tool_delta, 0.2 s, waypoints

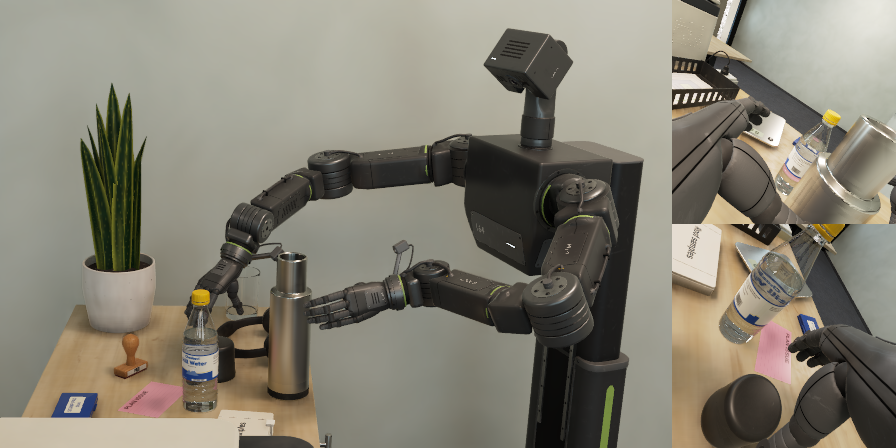R -196 734 1871, -2 100 -1, -61 -2 -79, 81, tips 12 -18 99, 18 96 100, 3 96 102, -11 96 98, -24 94 82. L 5 642 1750, -80 34 49, 54 6 84, 81, tips 13 31 89, 17 -110 89, 3 -111 91, -11 -111 88, -26 -105 70. Camera 851, 1 27 96, 100 -4 0

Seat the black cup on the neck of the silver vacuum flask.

R501499537502501500500t500504502i500492503m500495502r500498502l500499501 L500500500t500500500m500500500r500500499l500500499
